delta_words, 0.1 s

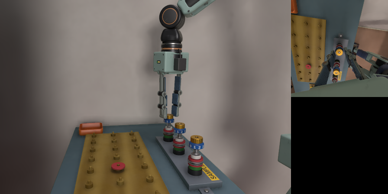R 78 157 679, 0 100 0, 83 0 56, 36. Base. Camera 1125, 0 17 99, 100 -1 0

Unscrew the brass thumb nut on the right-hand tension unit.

R cw 26 B500500500
